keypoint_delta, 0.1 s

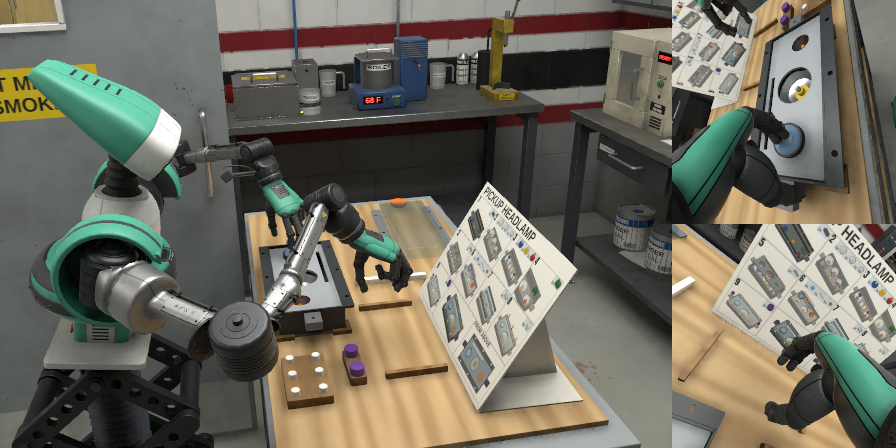R 69 637 1155, 1 100 1, 99 -1 11, 50, tips 15 14 124, 24 79 125, 6 79 125, -10 40 66, -22 39 60. L -149 667 1460, 1 99 12, -64 -9 76, 62, tips 15 -7 124, 23 -84 125, 6 -84 125, -10 -40 66, -21 -39 59. Base. Camera 773, -1 40 92, 100 3 0

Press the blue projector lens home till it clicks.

R502501501499500499499500499t500500500i500500500m500500500r500500499l501500499 L502513501493497505498501499t500500500i500498500m500499500r500499499l499500500 B500500500
